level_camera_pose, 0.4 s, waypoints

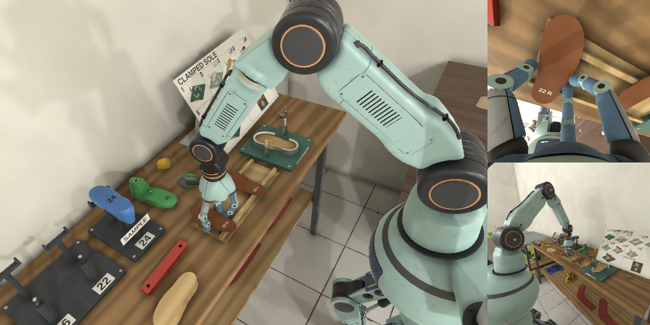R -116 766 623, 0 100 0, 60 0 80, 38, tips 0 -61 148, 8 5 146, -10 4 147. Base. Camera 801, -5 68 73, 100 7 0
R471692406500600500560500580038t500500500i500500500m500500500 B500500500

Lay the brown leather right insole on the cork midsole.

R476673413500600499559500580023t500504500i500499500m501496499
